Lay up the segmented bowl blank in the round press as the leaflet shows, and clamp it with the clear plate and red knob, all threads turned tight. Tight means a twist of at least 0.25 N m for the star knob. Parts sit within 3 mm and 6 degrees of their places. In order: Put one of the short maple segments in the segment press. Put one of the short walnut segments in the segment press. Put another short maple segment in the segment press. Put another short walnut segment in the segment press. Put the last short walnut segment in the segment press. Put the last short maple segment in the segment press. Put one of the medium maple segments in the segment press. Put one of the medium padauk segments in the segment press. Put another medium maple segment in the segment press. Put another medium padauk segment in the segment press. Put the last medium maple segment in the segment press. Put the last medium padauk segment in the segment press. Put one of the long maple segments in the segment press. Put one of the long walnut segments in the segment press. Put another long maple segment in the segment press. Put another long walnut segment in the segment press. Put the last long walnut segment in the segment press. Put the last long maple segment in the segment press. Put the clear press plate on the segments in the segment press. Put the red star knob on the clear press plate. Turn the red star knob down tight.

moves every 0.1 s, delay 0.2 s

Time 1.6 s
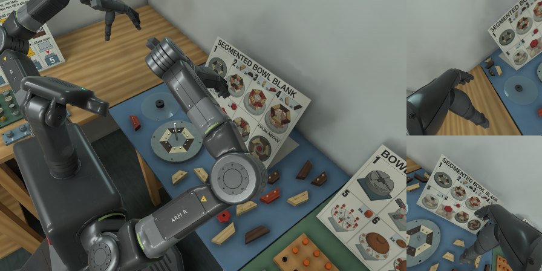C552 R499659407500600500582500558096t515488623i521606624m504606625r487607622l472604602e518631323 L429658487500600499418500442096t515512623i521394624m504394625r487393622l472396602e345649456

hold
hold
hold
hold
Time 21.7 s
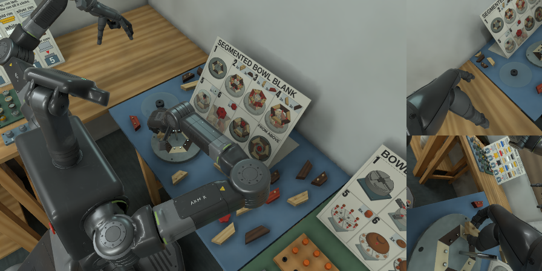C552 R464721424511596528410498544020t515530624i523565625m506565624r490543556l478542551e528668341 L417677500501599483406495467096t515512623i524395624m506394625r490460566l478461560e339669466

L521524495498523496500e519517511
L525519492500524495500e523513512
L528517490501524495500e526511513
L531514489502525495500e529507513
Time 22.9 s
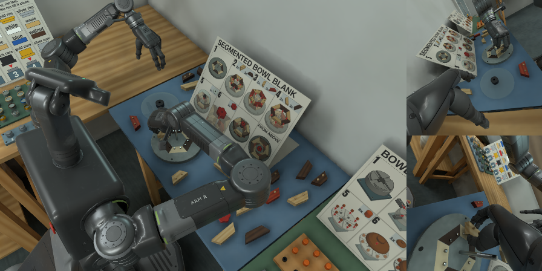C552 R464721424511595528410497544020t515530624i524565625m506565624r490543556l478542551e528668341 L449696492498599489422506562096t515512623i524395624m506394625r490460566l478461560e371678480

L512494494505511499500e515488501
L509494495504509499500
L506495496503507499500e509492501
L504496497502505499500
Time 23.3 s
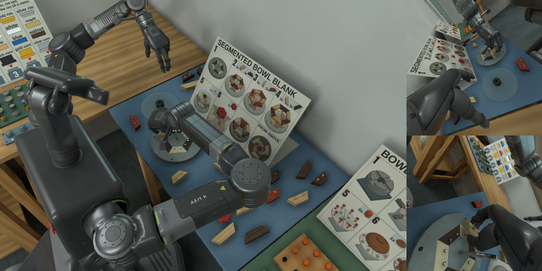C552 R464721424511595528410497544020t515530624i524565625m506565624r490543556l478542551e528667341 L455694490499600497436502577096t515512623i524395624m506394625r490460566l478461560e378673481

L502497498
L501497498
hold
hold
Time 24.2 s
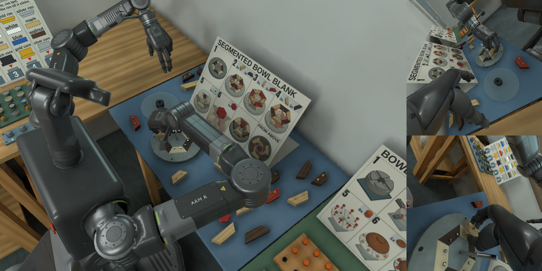C552 R464721424511595528410497544020t515530624i524565625m506565624r490543556l478542551e528668341 L458693489500600499442500581096t515512623i524395624m506394625r490460566l478461560e381670481

R502502497499499499500
R502502497
hold
hold
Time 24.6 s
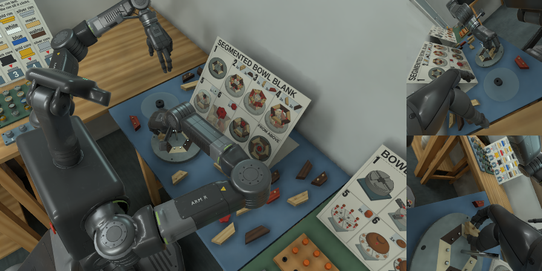C552 R464722423511596526410499543020t515530624i524565625m506565624r490543556l478542551e529669341 L458693489500600499442500581096t515512623i524395624m506394625r490460566l478461560e381670481

hold
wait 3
R499499500500500501500
R499500500
R500501499
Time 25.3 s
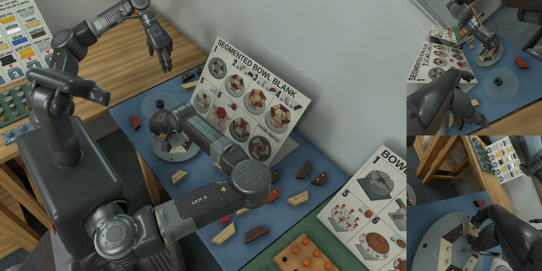C552 R465723423511596526410499543020t515530624i524565625m506565624r490543556l478542551e529669341 L457693489500600499442500581096t515512623i524395624m506394625r490460566l478461560e381670481

R500501499
R500501499
R500502499
R500502499
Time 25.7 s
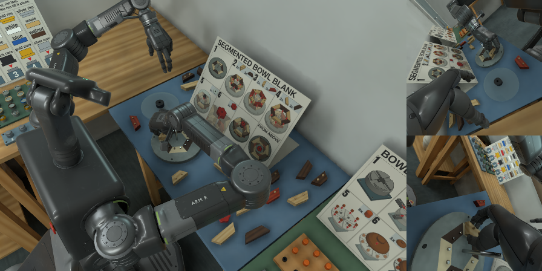C552 R465723424510596526410498543020t515530624i524565625m506565624r490543556l478542551e529670341 L458693489500600499442500581096t515512623i524395624m506394625r490460566l478461560e381670481

R500502499
R500501499
hold
R500500499
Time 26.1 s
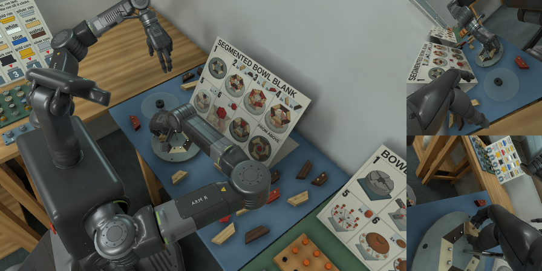C552 R465724424510596526410498543020t515530624i524565625m506565624r490543556l478542551e529670341 L457693489500600499442500581096t515512623i524395624m506394625r490460566l478461560e381670481

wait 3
R500500499
R500501499
R500502499
hold
hold
R499500499t501516495i499491497m500493497
R499497499t500503500i500498500m500499500
R499491499t500499500i500501500m500501500
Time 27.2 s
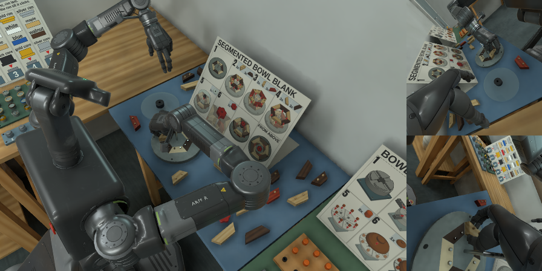C552 R465725424510596526410498543020t515530624i524565625m506565624r490543556l478542551e529671341 L457693489500600500442500581096t515512623i524395624m506394625r490460566l478461560e381670481

R498483500t500499500i500502500m500501500
R496473500t500499500i500502500m500502500
R494465500t500499500i500503500m500502500e495480503
R493458502t500495499i500504500m500505500r500498502l500499502
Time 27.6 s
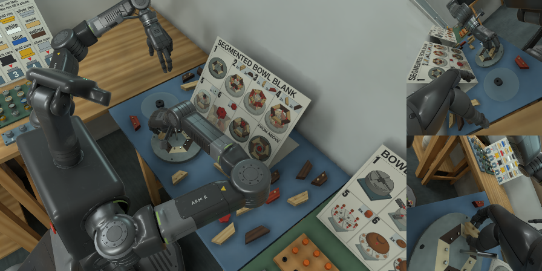C552 R464722424510596526410498543024t515527625i524566625m506567625r490543556l478542551e528669341 L458693489500600499442500581096t515512623i524395624m506394625r490460566l478461560e381670481

R493456502t500495500m500504500r500497504l500499503
R503462495499502500500m500502500r500498506l501498506
R517469488498504501500l500499504e503485484
R529481480497506502500r500500503l500500502
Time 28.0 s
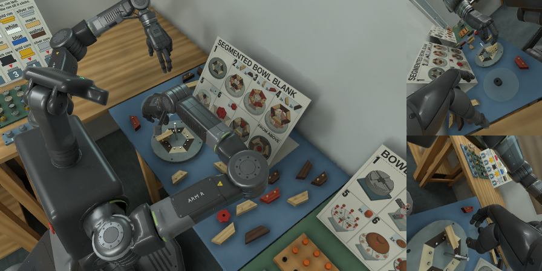C552 R461703425511596526410498543033t515523624i524571625m506572625r490541559l478541553e526661343 L457693489500600499442500581096t515512623i524395624m506394625r490460566l478461560e381670481

R534491475496507502500r500500502l500500502
R536496474496507502500r500500502
R537496474496507502500r500500502e509503465
R539497473496508502500m500500501r500500502l500500501
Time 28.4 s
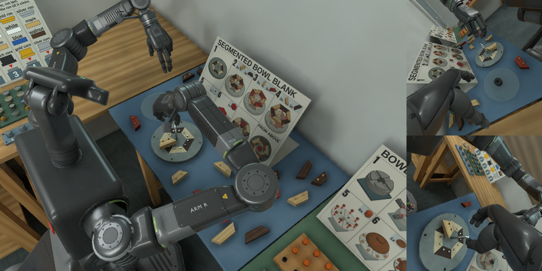C552 R474697417510597520414499551034t515522625i524571625m506572625r490540563l478540557e530658332 L458693489500600500442500581096t515512623i524395624m506394625r490460566l478461560e381670481

R538497474496508502500r500500502l501499502
R538496474496507502500
R538496474496507502500e502504469
R539495474497507502500
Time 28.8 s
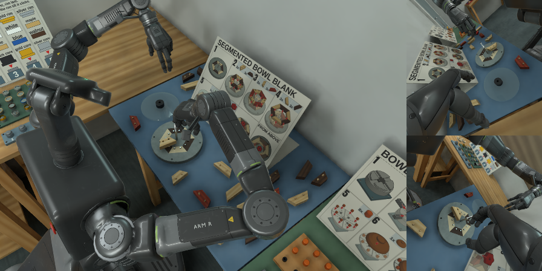C552 R490696406509599514420499560034t515522625i524571625m506572626r490540566l479539559e533660317 L458693489500600499441500581096t515512623i524395624m506394625r490460566l478461560e381670481

R539495475497508502500
R538496475496508503500e498503474
R538496475496508503500
R537496475497507502500
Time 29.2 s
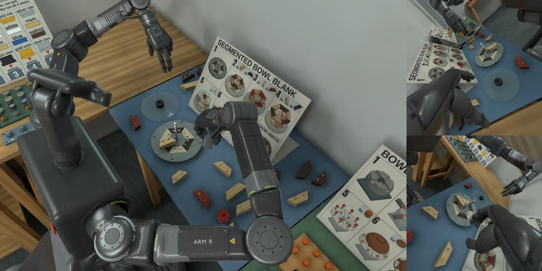C552 R507694396507599509427499569034t515522625i524571625m506572626r490540566l479539560e534662304 L458693489500600499442500581096t515512623i524395624m506394625r490460566l478461560e381671481

R538498474497507503500
R535498476497507503500
R531498478497506502500e497500486
R526497481498505501500
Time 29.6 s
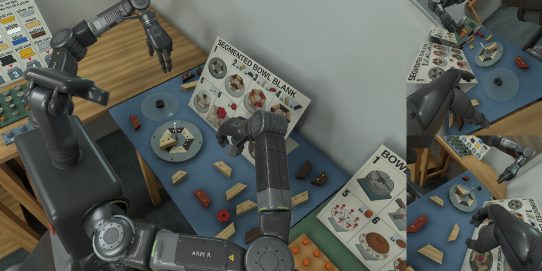C552 R523693386503600504435499576034t515522625i524571625m506572626r490540566l479539560e533664294 L457693489500600499442500581096t515512623i524395624m506394625r490460566l478461560e381670481

R521497484498504501500
R514498489499503501500
R509499493
R504499496500501500500
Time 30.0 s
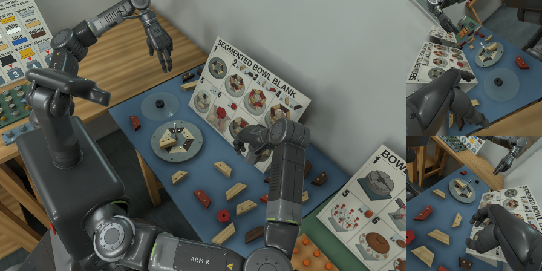C552 R533693378500600500440500580034t515522625i524571625m506572626r490540566l479539560e532665289 L458693489500600500442500581096t515512623i524395624m506394625r490460566l478461560e381670481

R501499498
hold
hold
hold
hold
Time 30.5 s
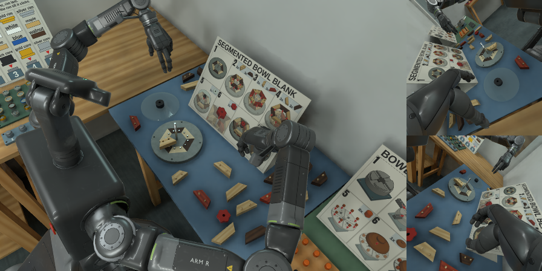C552 R535693377500600500442500581034t515522625i524571625m506572626r490540566l479539560e531665288 L458693489500600500442500581096t515512623i524395624m506394625r490460566l478461560e381670481

hold
R499499499
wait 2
R499499499i499502501m500499499
Rt500492501i498511502m500491495
Rt500480501i496522501m499476477
Rt501471499i494528498m500476462
Rt501474497i494523496m500485462
Ri495512497m501495477
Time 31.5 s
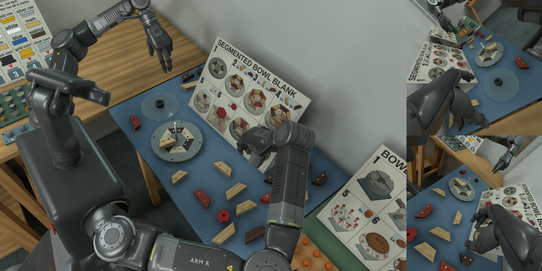C552 R535693377500600500442500581039t514517625i523579627m506565622r490540566l479539560e531665288 L458693489500600500442500581096t515512623i524395624m506394625r490460566l478461560e381670481

Rm501498490
Rm500499494
hold
hold
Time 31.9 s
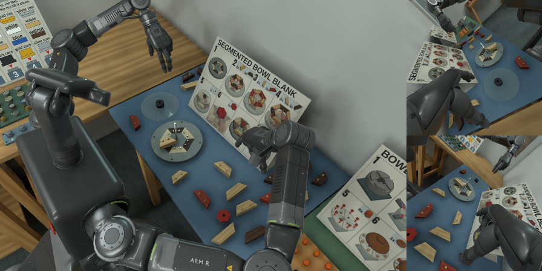C552 R535693377500600500442500581071t515489623i516606624m506544580r490540566l479539560e531665288 L458693489500600500442500581096t515512623i524395624m506394625r490460566l478461560e381670481

R492500503t500511502i500495502
R484500506501501499500t500517502i500490502
R475501510501501498500t500516501i500489501
R468501513502502497500t500511500i500488500e500494503
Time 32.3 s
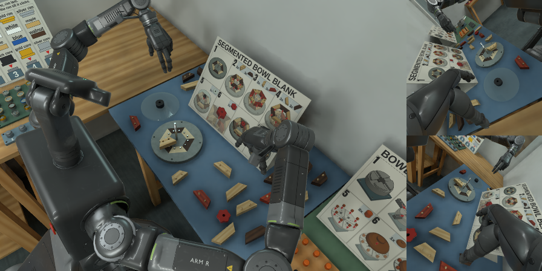C552 R534693378500600500442500581069t515490623i515604624m506543575r490540566l479539560e532665288 L458693489500600500442500581096t515512623i524395624m506394625r490460566l478461560e381670481

R461501517502502497500t499510500i500490500
R457500518503503496500t499513500i500489500
R456499519503503496500t500507500i500489500
R457500518503503497500i500489500
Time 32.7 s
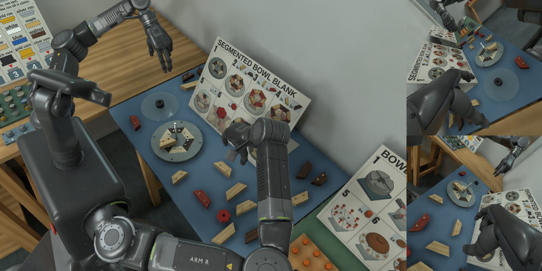C552 R523694382503600502443500582045t515507625i515590625m506543575r490540566l479539560e532663289 L458693489500600500441500581096t515512623i524395624m506394625r490460566l478461560e381671481

R456502519503502497500t500502500i500495500e501486520
R456503520503502497500i500496500
R457503520502503497500t500503500
R457503519502503496500i500495499m500501499
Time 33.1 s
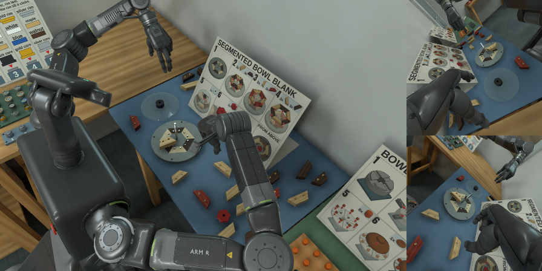C552 R503694392509599506447500585029t515516625i515576626m506543575r490540566l479539560e532659296 L458693489500600500442500581096t515512623i524395624m506394625r490460566l478461560e381671481

R458502518503502496500t501509498i501489498m501500497r500500498l500500498
R457501518503502497500t500501500i500501500m501500500r499500500l499500500e493478537
R456502518503503497500i500504501m500500501r500500501l500500501
R456503518503503496500r500500501l500500501
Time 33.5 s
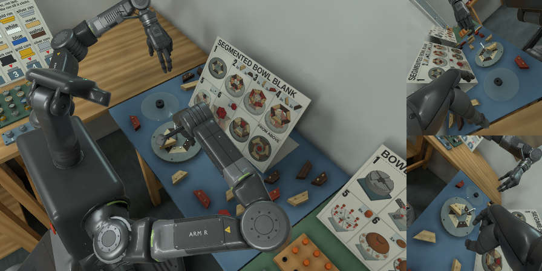C552 R485696400515598508450501587022t515520624i516571625m506543573r490540566l479539559e531652309 L458693489500600499442500581096t515512623i524395624m506394625r490460566l478461560e381670481

R458509518502503496500
R464514518502502497500
R480526514502502498500e490502534
R496536509
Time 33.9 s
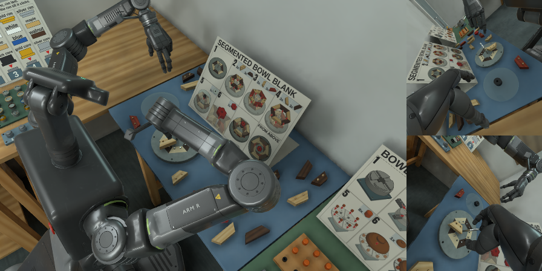C552 R467698408521597510454501589024t515519625i516574626m506543574r490540566l479539560e525643328 L457693489500600499442500581096t515512623i524395624m506394625r490460566l478461560e381670481

R506538504
R507533501
R504528499
R500521499
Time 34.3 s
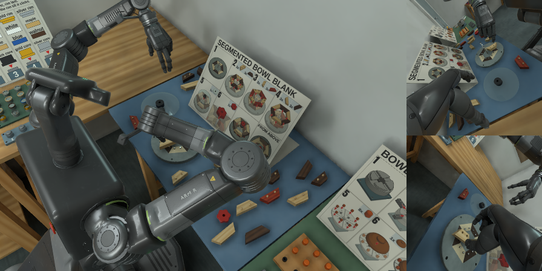C552 R462710413523597511455500589024t515519625i516574626m506543574r490540566l479539560e524647339 L457693489500600499441500581096t515512623i524395624m506394625r490460566l478461560e381670481

R499514499
R499508499
hold
hold
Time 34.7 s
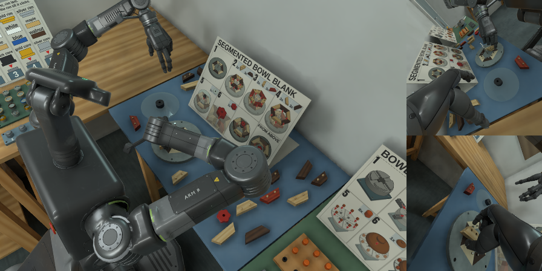C552 R464721414523597511455500589024t515519625i516574626m506543574r490540566l479539560e526655341 L458693489500600500442500581096t515512623i524395624m506394625r490460566l478461560e381670481

hold
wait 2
R501499498
hold
hold
